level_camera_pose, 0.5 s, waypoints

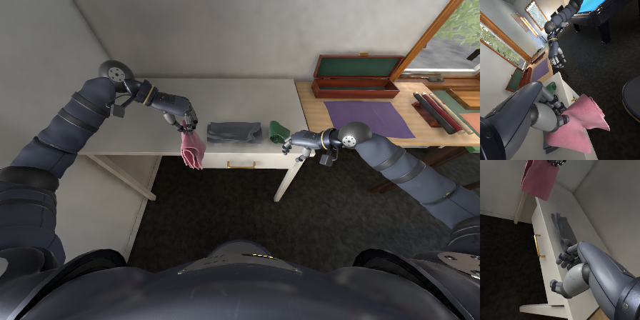R 201 509 347, -7 100 4, -76 -7 64, 35, tips 15 22 124, 21 72 125, 4 71 125, -13 72 121, -28 74 109. L -173 402 377, 14 99 -1, -99 14 -4, 4, tips 17 -32 125, 20 -51 126, 3 -50 126, -13 -47 121, -28 -49 109. Base. Head 0 57. Camera 1436, 0 84 54, 100 0 0
R550627337493600504424493564035t500500500i500500500m500500500r500500500l500500500 L457601344514599499401514496004t500500500i500500500m500500500r500500500l500500500 B500500500 E500500

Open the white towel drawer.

R550626335493600505424492564035 L457600343514599500401514497000t500478493i499513495m501506497l500499500 B499500499
